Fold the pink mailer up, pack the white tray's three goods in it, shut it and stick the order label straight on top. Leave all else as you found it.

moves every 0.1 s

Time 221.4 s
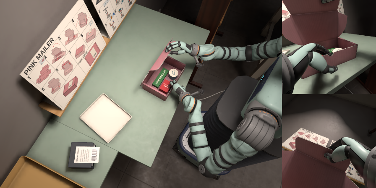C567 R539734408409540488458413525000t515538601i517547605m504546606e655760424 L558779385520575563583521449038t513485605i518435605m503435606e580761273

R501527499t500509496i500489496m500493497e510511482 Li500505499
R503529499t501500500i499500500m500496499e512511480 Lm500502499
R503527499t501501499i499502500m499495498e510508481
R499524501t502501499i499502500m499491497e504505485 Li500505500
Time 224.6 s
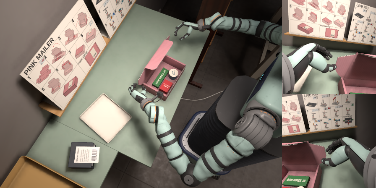C567 R555746443436558450435493575025t513521604i517558605m504558605e670742451 L502746367511555583598509481025t512479604i518442606m504441605e556742263

R481501517498506508500
R492500508
hold
L502498499
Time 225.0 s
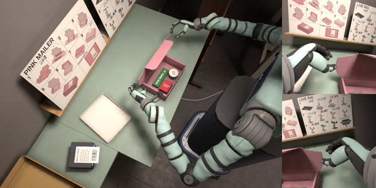C567 R551746447431554452438491578026t513520604i517558605m503559605e667744449 L502746367511555583598509481025t512479604i518442606m504441605e556743264

hold
hold
hold
R500499499
R500499499
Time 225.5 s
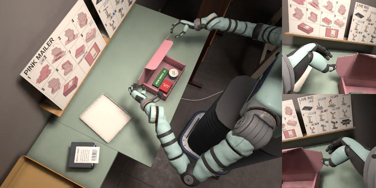C567 R551746447431554452438491578026t513520604i517558605m503559605e667744449 L502746367511555583598509481025t512479604i518442606m504441605e556743264

hold
hold
R494498506497502495500 L493498506497500496500
R488498509495503491500t500502500i500498500m500498500 L487498514495500492500t500498500i500502499m500502500
R486503499496501494500t500503500m500500501 L494502518496500494500t501496500i500504499m500501500
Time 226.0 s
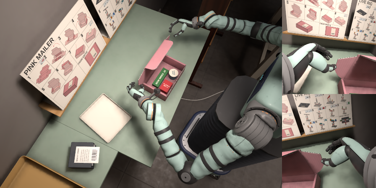C567 R548746449434557451439498579026t513520604i517558605m503558605e663742450 L499746370515557581598502481025t512479604i518442605m504442605e552740267

R487509486t501511498i500494499m500498500 L506508520t500499500i500503500m500501500
R489509481t500503500i500497500m500497500 L512509518i500500501
R492506484t500504499i500497499m500498499 L512506514t501491498i500505499m500504499
R496503490t501512496i500491497m500494498 L508503508t500499500i500502500m500502500
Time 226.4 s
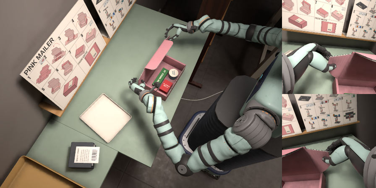C567 R542750443435557450439500579016t513526604i517553605m503556605e657745446 L502751377516558580598500481019t513476604i518445605m504443605e552744274

Rt500498501i500501501m500500501 L503500503t500497500i500504499
Rt500505499i500497500m500498500 Lt501489497i500509497m500504499
Rt501509497i500494498m500496499 Lt500498501i500502501m500504501
Rt502519492i499486495m501492497 Lt499500501i500501501
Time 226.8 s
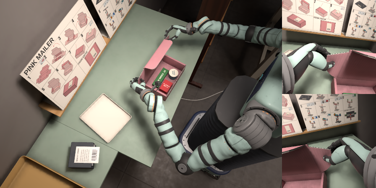C567 R542751442435557450439500579006t513533602i517548604m503553604e657745446 L503751378516558580598500481005t514468603i518453604m504447605e552745275

Rt502520491i499487494m501492497 Lt499502502i500500502m500504501
Ri499487495m500494498 Lt500498501i500504500m500506500
Rt503517492i500487494m500494498 Lt500496500i500505500m500506499
Ri501486494m500493498 Lt500495500i500506500m500502500
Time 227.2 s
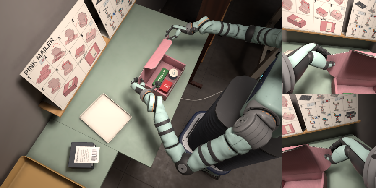C567 R542751442435557450439500579000t513537601i516546603m503549603e657745446 L503751378516558580598500481003t513469605i518454605m504452606e552745275

Rt503518491i501485493 Lt500495500m500499500
Rt503519491m500492497 Lt501492497i499505497m500504498
Lt502481491i499512493m500508496
Lt504472485i498518490m501511495
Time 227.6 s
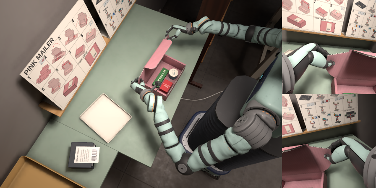C567 R542751442435557450439500579000t513537602i518546604m503549604e657745446 L503751378516558580598500481000t513467604i518456605m503453605e552745275

Lm501510495
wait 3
L501498499
hold
hold
R508499494501507498500 L510498496499493500500
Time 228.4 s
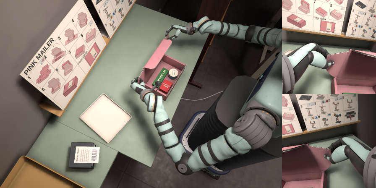C567 R542751442435558451440500580000t513537602i518546604m503549604e657745446 L503751378515558580598500482000t512465604i518456605m504454605e552745275

R514500488502513497500 L517498493498487500500
R514500487502513498500 L518499494498487500500
R510500488501511498500 L516500497498489500500
R507501488501510498500t504519490i499485493m501491496 L515500500497490500500t506475487m500512494
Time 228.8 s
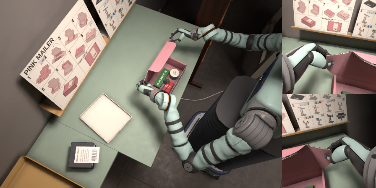C567 R547751437429561466456500590000t512537602i518546604m503550605e658753437 L509751375499561579600500501000t511465603i518457605m505452606e561753277

R506502488501510498500e496511481 L515501501498490500500
R505502486500510498500e494510480 L516501503498490500500
R504503485500510498500 L516502505498491499500
R503504485500510498500 L516503506498491499500
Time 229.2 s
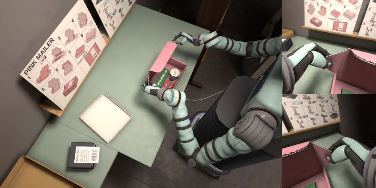C567 R550751433426563478471499596000t513537602i515546604m503548604e656757428 L514752374487563576599500516000t512464603i518456605m506453605e568758283

R502504487500510497500 L515503507498490499500t507477488i498519490
R501505487500510497500e489505483 L514504509498490499500
R499505487500510497500e489501490 L513504510497490499500
R498505488500510497500e487500491 L513504510497490499500t505475487
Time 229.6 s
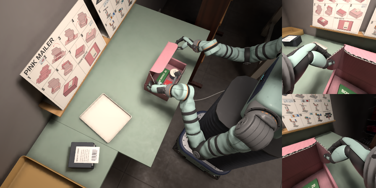C567 R551752427425566490486500599000t515536602i515546604m504546603e652760420 L519753376476566571595500532000t514466604i517456605m506456604e575763293

R498505488500510497500i502483492m500496497e487500489 L512504510497491499500e513505522
R497505488500510497500e487501484 L511504510498491499500e506502519
R495504489500509497500e486501480 L509503511498491498500e502500518
R495504489499509497500t500521489i501484493m500498500e486501478 L509504512498492498500e506501521
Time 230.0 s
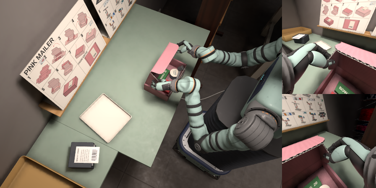C567 R551753423427568502502499600000t517536602i516547604m503545602e646760414 L523754378465568564588501547000t516466604i517454605m506455605e579764301

R495505490499508498500 L508504512498493498500e510501521
R495504493499504499500 L506503510499496498500e506501514
R495503496499500499500t496520489 Lt500475487m498509495e502500506
hold
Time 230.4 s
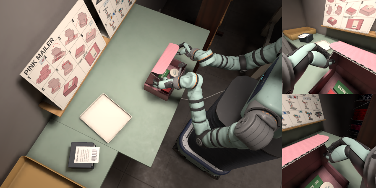C567 R551754422428569508510499600000t518537602i517549605m503545603e643761408 L524754379461569560585502553000t517465604i517453606m504456604e582765306

hold
R502509496499497500500t495519490i499481491 L510508502501501498500t499476487m500507496
R508515493499496500500 L517514499501500498500m501506497
R510517492499496500500 L517517497
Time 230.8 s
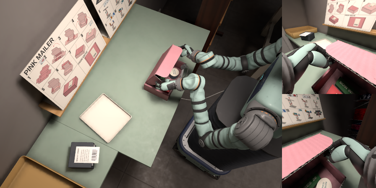C567 R554758420428569507508499600000t518537602i519550605m503544603e646762408 L528758378459569560583501555000t517464603i517452606m503456604e586766305

R509518493 L514518496t498477488i499523489
R508519495t494519490m500499499 L511519495e505502483
R508519496 L508518495e502501483
R506517498 L505516496500501498500e502500486
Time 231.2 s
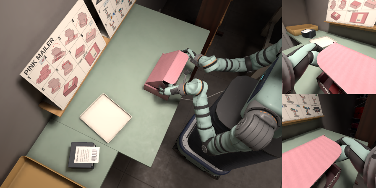C567 R558765419428569506507499600000t516536602i520550605m503545603e654764409 L532765374459569560583501555000t516464603i518452606m504456605e589767298

R504514499 L503514496t498483492i498517493m500505498e502500488
R501509499 L502509498t499494498i499506498m500502499
Ri496479490 Lt501500500i501499500m500499500
Lt501501500i503498501
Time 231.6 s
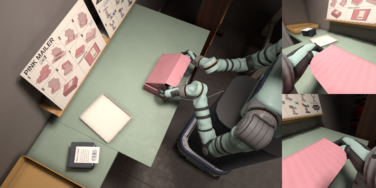C567 R559768419428569505507499600000t514536603i520549605m503546603e656765410 L533768374460569560584501555001t517466604i517451606m504455605e589767295

Lt501501500i501498500m500498500
Lt500502500i501498500m500497500
Lt499506500i500495499m500494500
L500499500t498506500
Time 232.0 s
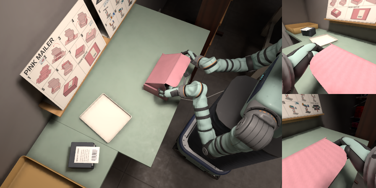C567 R559768419428569505507499600000t514536603i519549605m503545603e656764410 L533768374461570560584500554009t516469604i518447606m504450605e589767295

Lt497505500i500498498
Rt498520489m501499500 Li500500499
R500500499 Lt498504501i500499500m500497501
L503499496t498507500i500496500m500493500
L508498490t499505500i500498500m499496500
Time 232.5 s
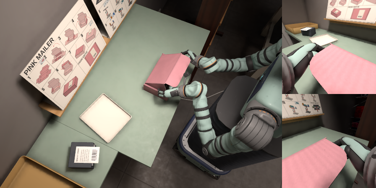C567 R559768419428569505506499600000t514535603i519548605m504546603e656764410 L533768373461570560584500554018t514475604i518444605m504446605e590767294

L518496482t499505500i500497500m499496500
L524495476m500497500e518501476
L514491471t500507500i500494500m500493500
L499487471500501500500t500502500i500498500m500498500
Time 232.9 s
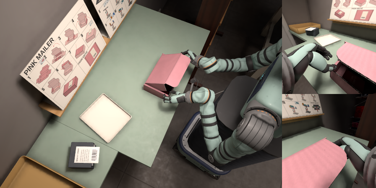C567 R559768419428569505506499600000t514535603i519548605m504546603e656764410 L540766363461570560584500554028t513481604i518441605m503440605e596767285

L492485482496507500500t500505500i500495500m500495500
L491485495492513499500t500502500i500497500m500498500e479496492
L491485505491516498500t500504500i500496500m500496500e474496502
L491484510491516498500m500498500e474497509
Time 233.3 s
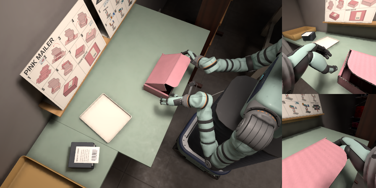C567 R559768419428569505506499600000t514535603i519548605m504546603e656764410 L537760360473576559592503539036t513485604i518436605m503436605e589766281

L493483511492516498500t500503500i500498500m500498500e475497513
L495482510492516498500i500498500m500498500e477496515
Rt499521489i497479490m500500501 L497479510491516498500t500502500
L499477510491516498500t500502500i500498500m500498500
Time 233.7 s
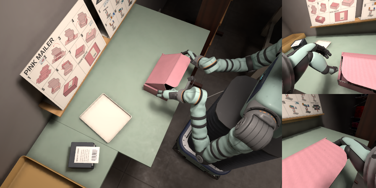C567 R559768419428569505506499600000t514535603i519548605m504546604e656765410 L534753364489584553599503515041t512487604i518434605m503433605e579764289

L504477510491517498500
L508479509491516498500e489496529
L511484511492515499500t500501500i500499500e491495526
L512488514493515500500e488494521
